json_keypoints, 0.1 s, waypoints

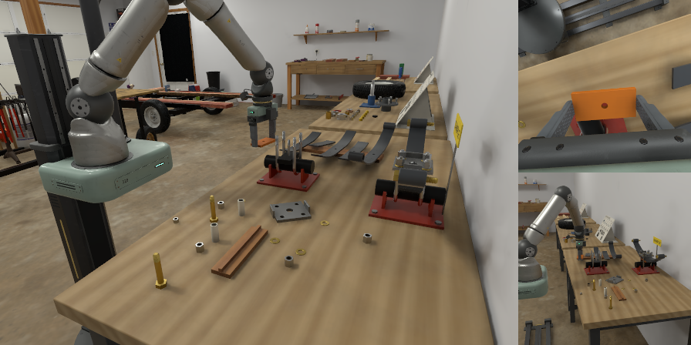R 387 370 913, 0 1 -100, 22 97 1, 89. Base. Camera 840 -598 1216, -41 83 -37, 90 43 -3
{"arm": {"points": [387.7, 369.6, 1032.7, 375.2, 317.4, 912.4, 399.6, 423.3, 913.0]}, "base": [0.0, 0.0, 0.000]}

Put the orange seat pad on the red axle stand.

{"arm": {"points": [394.6, 366.5, 1062.4, 384.2, 318.6, 942.2, 406.4, 414.8, 942.6]}, "base": [0.0, -0.1, -0.001]}
